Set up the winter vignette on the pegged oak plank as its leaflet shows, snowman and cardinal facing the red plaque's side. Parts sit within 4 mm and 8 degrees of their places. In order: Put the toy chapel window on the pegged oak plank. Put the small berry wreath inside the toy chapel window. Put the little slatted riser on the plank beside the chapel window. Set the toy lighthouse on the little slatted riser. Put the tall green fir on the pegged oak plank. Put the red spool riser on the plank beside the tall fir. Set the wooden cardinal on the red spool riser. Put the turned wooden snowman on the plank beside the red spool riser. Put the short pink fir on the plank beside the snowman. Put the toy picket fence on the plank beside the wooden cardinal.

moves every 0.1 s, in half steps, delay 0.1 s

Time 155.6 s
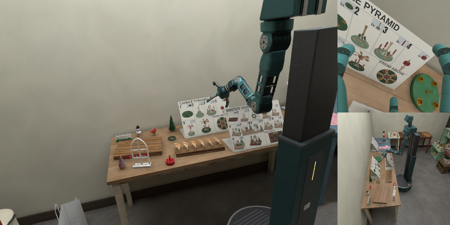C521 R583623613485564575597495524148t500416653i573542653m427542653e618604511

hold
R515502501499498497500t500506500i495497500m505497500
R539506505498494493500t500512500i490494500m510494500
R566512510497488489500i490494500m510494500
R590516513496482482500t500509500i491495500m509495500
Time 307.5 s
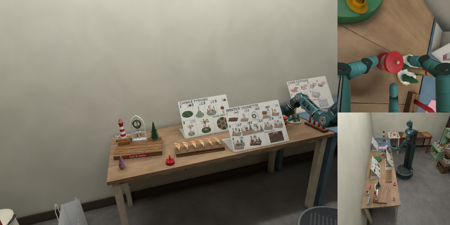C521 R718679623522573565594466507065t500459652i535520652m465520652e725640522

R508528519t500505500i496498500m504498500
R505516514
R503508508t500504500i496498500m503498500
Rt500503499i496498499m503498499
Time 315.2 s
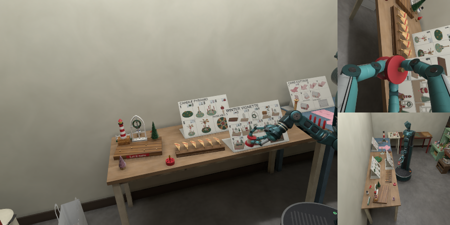C521 R603656509426551544528464589031t500477652i521512651m479512652e702654483

R498500498i494493497m507491496 B562503576
Ri494493497m507491496 B563503578
Ri494493497m507491496 B563503580
Ri494493497m507491496 B563504581
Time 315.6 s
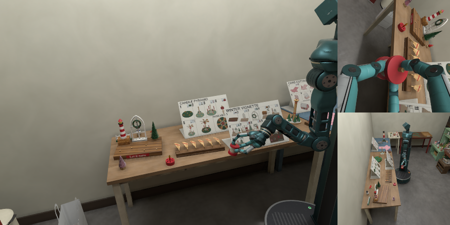C521 R572656488418551526507464593031t500477652i521512651m479512652e675654486

Ri494493497m507491496 B561504579
Ri495493497m507491496 B558503575
Ri495493497m507491496 B555503571
Ri495493497m507491496 B551503566
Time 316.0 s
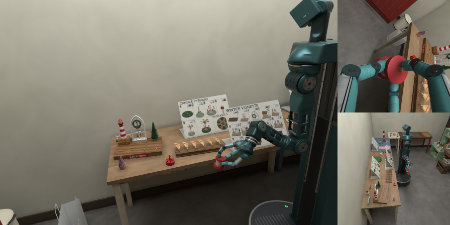C521 R548657462414551507485464592031t500477652i521512651m479512652e649654483

Ri495493497m507491496 B545502559
Ri495493497m506491496 B539502549
Ri495493497m506491496 B532501541
Ri495493497m506491496 B525501532
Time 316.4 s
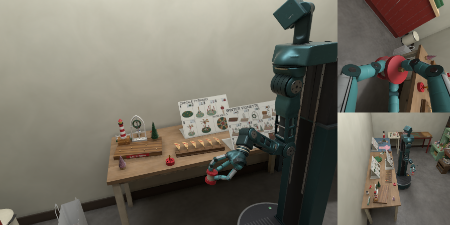C521 R535657439415551492470464588031t500477652i521512651m479512652e632654477

R503498503i495493497m506491496 B517501522
Ri495493497m506491496 B509500513
R503498503i495493497m506491496 B504500503
Ri495493497m506491496 B505500494
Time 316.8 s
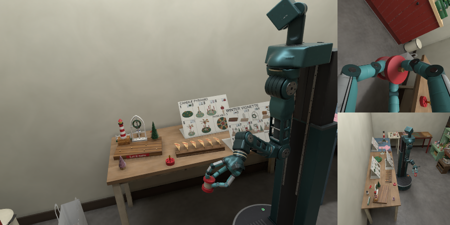C521 R531657431415551488466464587031t500477652i521512651m479512652e628654475

Ri495493497m506491496 B512500483
Ri495493497m506491496 B519500473
Ri495493497m506491496 B526499462
R493502501t500510496i495493497m506491496 B532499452
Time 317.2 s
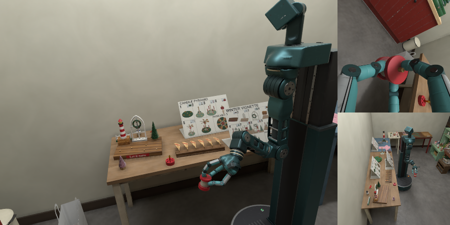C521 R524656436414551492470464588031t500477652i521512651m479512651e621654474

R497500503i495493497m506491496 B538498444
Ri495493497m506491496 B542498437
Ri495493497m506491497 B547497431
Ri495493497m506491497 B551496425
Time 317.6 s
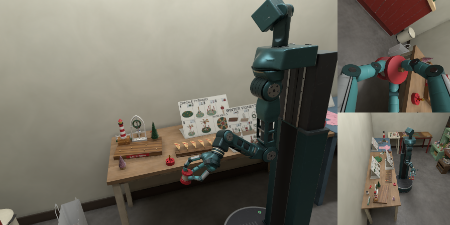C521 R502656451414551506485464592031t500477652i521512651m479512651e603654473

Ri495493497m506491497 B554496421
Ri495493497m506491496 B556495419
R501500503i495493497m506491496 B558495417
Ri495493497m506491496 B558495416
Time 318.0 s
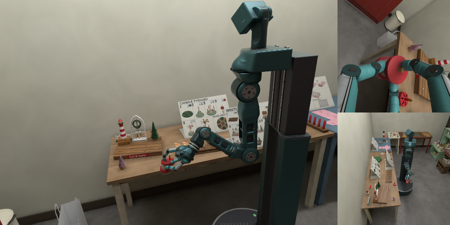C521 R477656479418551526507464593031t500477652i521512651m479512652e579654477

Ri495493497m506491496 B558495418
Ri495493498m506491497 B557495419
Ri495493498m506491497 B556495422
Ri495493497m506491497 B553495426
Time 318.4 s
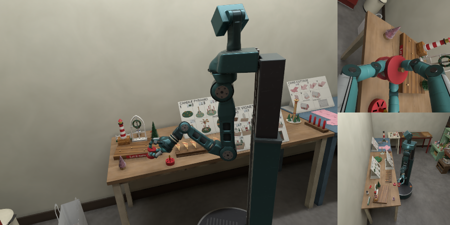C521 R457657514427551545530464588031t500477652i521512652m479512652e556654487

Ri495493497m506491496 B550496432
Ri495493497m506491496 B546496438
Ri495493497m506491496 B542497444
Ri495493497m506491497 B537497450
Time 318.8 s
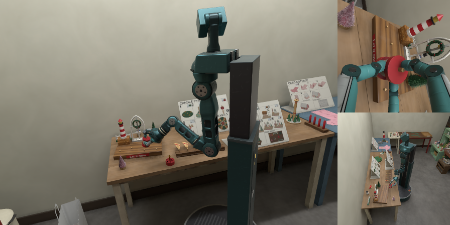C521 R448657547438551559547464580031t500477652i521512652m479512652e540654499

Ri495493497m506491497 B531498458
Ri495493497m506491497 B524498467
R501498496i495493497m506491496 B518498476
Ri495493497m506491496 B511499484
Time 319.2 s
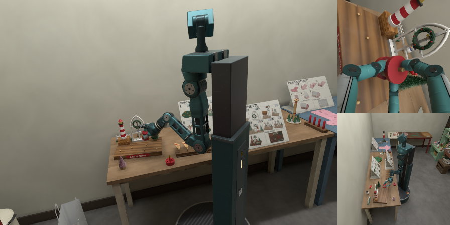C521 R446657567446551566557464574031t500477652i521512652m479512652e532654507

Ri495493497m506491496 B505499493
Ri495493497m506491497
Ri495493497m506491497
Ri495493497m506491497
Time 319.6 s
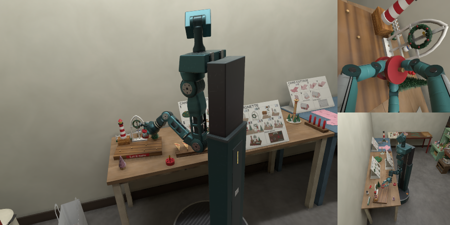C521 R445657569447551567558464573031t500477652i521512652m479512652e531654508

Ri495493497m506491496
Ri495493497m506491496
Ri495493497m506491496
Ri495493497m506491497
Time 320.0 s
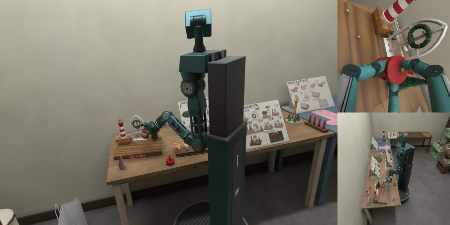C521 R446657569447551568558464573031t500477652i521512652m479512652e531654508

Ri495492497m506491497
Ri495492497m506491497
Ri495492497m506491496 B500500500
Ri495492497m506491496 E514503
Ri495492497m506491496 E540509
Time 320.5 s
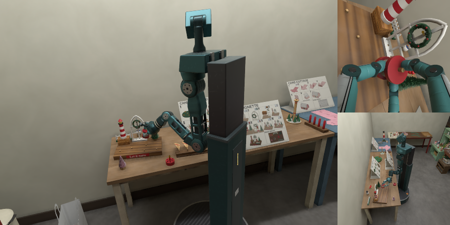C521 R446657569447551568558464573031t500477652i521512652m479512652e531654508

Ri495492497m506491497 E574517
Ri495492497m506491497 E606524
Ri495492497m506491497 E631530
Ri495492497m506491496 E644533
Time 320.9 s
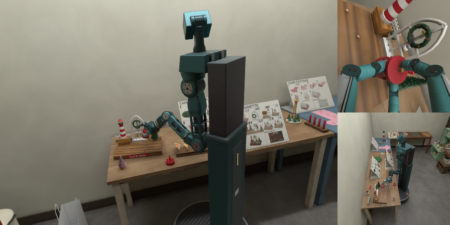C521 R446657569447551568558464573031t500477652i521512652m479512652e531654508

Ri495492497m506491496 E645533
Ri496492497m506491496 E633530
Ri495492497m506491497 E608524
Ri495492497m506491497 E574516
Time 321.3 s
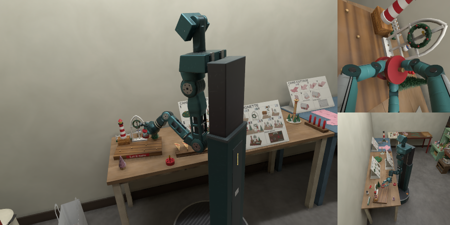C521 R446657569447551568558464573031t500477652i521512652m479512652e531654508

Ri495492497m506491497
Ri496492497m506491496
Ri496492497m506491496
Ri496492497m506491496
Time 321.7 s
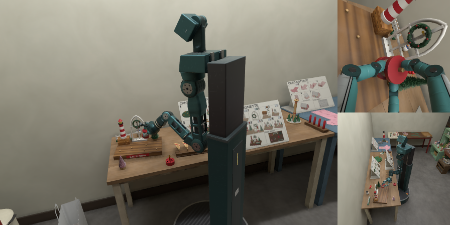C521 R446657569447551568558464573031t500477652i521512652m479512652e531654508

Ri495492497m506491497
Ri495492497m506491497
Ri495492497m506491497
R499500506495502494500i496492497m506491496
R498498514487506480500i496492497m506491496
R498504521482508473500i495492497m507490496
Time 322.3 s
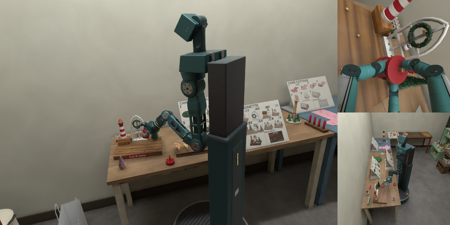C521 R446657571452557566557463573031t500477652i521512652m479512652e527654511

R499516526482508476500i495492496m507491496
R500520520487506482500i495492497m506491497
R500510510i496492497m506491497
Ri496492497m506491497
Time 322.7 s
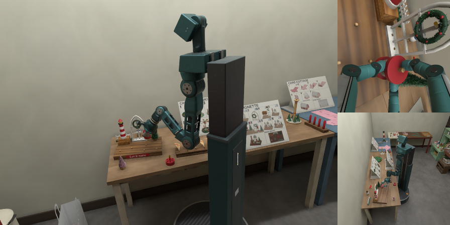C521 R446660574462569562555463575031t500477652i521512652m479512652e518653518

Ri496492497m506491496
Ri496492497m506491496
R496506498i496492497m506491496
R488520494499500498500i495492497m506491497
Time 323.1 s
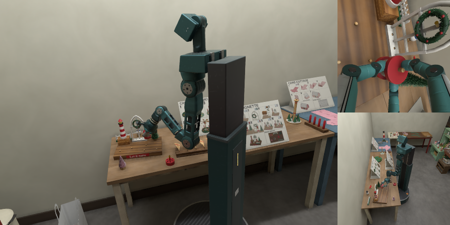C521 R446660574462569562555463574031t500477652i521512652m479512652e518653518

R483530490i496492497m506491497
R483532490i496492497m506491497
R486532491i496492497m506491496
R488532494i496492497m506491496
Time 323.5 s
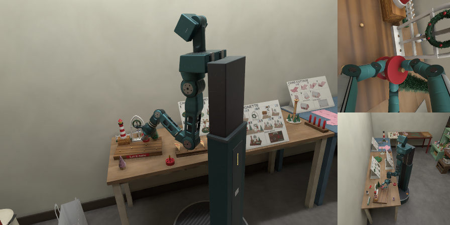C521 R442667572463569562555463575031t500477652i521512652m479512652e520654516

R493524498i496492497m506491496
R499512498i496492497m506491497
Ri496492497m506491497
Ri496492497m506491497
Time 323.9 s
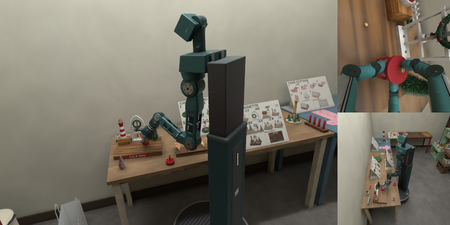C521 R441670572463569562555463575031t500477652i521512652m479512652e521654516

R500498500i496492497m506491496
Ri496492497m506491496
Ri496492497m506491496
R500502500i496492497m506491496
R500504500i496492497m506491497
R500506500i496492497m506491497
R500508500i496492497m506491497
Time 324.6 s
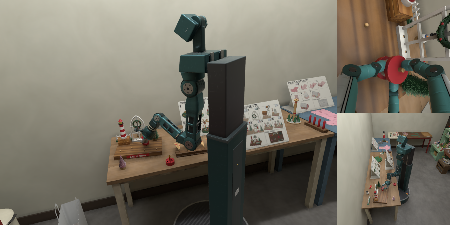C521 R441671572463569562555463575031t500477652i521512651m479512652e521654515

R500512500i496492497m506491496
R500512500i496492497m506491496
R500510500i496492497m506491496
R500512500497500500500i495492497m506491497
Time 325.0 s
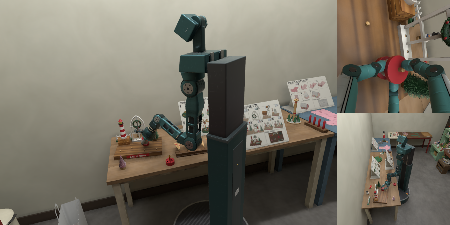C521 R441673572463569562555463575031t500477652i521512651m479512652e522654515

R499510498i495492497m506491497
Ri495491497m506491497
Ri495491497m506491497
Ri495491497m506492497
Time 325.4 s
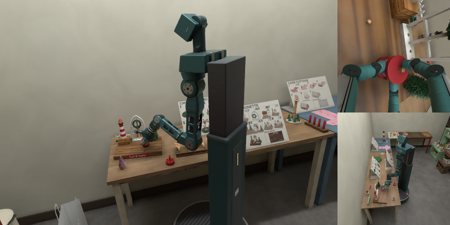C521 R441675572463570561555463575031t500478651i521512652m479512652e522654515

R500500500i495491497m506492497
Rt500505498i497495498m503495498
Rt500501500i500499500m500499500
Rt500499500i501500500m499500500
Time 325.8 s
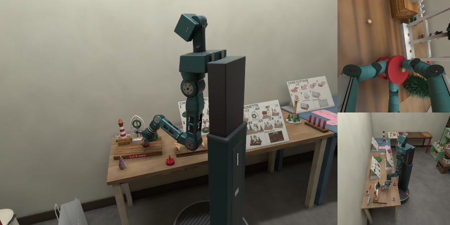C521 R441675572463570561555463575031t500478651i522513652m479512652e522654515

Rt500498500i501501500m498501500
Rt500498500i502501500m498501500
Rt500497500i502501500m498501500
Rt500491500i507504500m493504500
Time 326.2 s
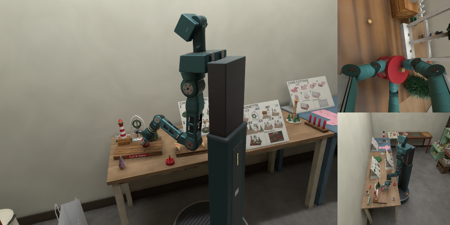C521 R441675572463570561555463575036t500475652i524514652m477513652e522654515

Rt500490500i507504500m493504500
hold
hold
hold
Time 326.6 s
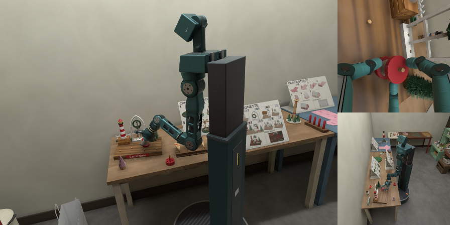C521 R441675572463570561555463575053t500465652i530518652m470517652e522654515

hold
hold
Rm499501500
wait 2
R509476488
R519448478501500502500t500498500i502501500m498501500
R520418487505500506500
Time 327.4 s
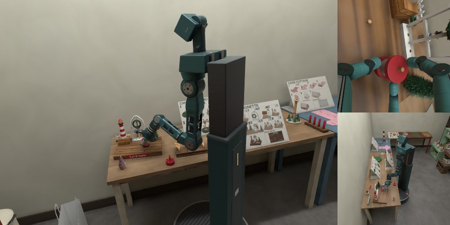C521 R442673571463570561555463575054t500465652i531518652m469518652e522654515

R516396505510498513500
R508388531517496520500
R504398555524494525500
R505412576526496528500
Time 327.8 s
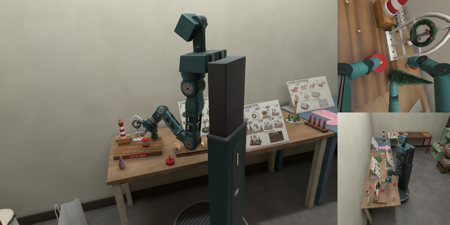C521 R445650574454559566558463573058t500463652i532519652m467519652e519653518

R510426590528496527500
R517448602524498519500
R521468612518500511500
R523486618507502500500
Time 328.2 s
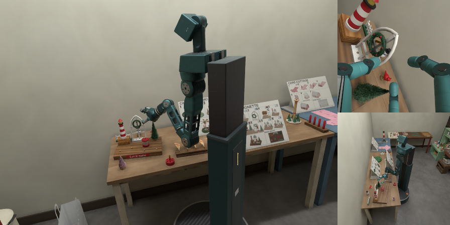C521 R447635594444538574562460568059t500463652i533519652m467519652e517652526

R524502619497504490500
R525524614484504479500
R521548602474504472500
R514576572467504470500
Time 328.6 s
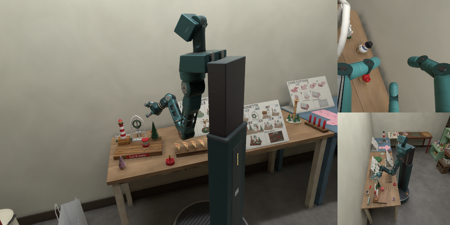C521 R453638619449547572559458569059t500463652i533519652m467519652e511646546

R507600540463502470500
R502610519464500472500
R498606507468500477500
R495590504479500486500
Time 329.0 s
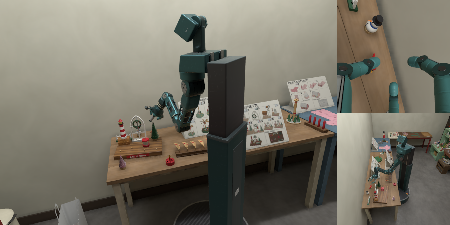C521 R454660627463573557552466578059t500463652i533519652m467519652e508641554

R496566505491500494500
R497536502
R500512500
hold
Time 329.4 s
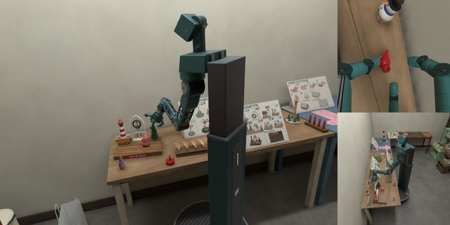C521 R454672627466579551550469581059t500463652i533519652m467519652e508641554

hold
R496526505
R493552510
R491558512
